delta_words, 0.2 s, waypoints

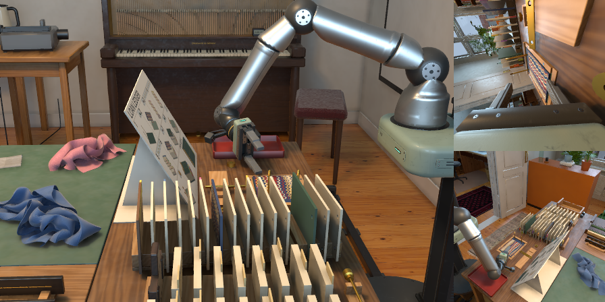R 87 519 1316, 38 27 -88, -2 96 29, 71. Base. Camera 575, 0 35 94, 100 -1 0

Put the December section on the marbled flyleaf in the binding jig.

R left 1 up 9 away 11 tipnear 1 tipleft 4 close 40 B500500500
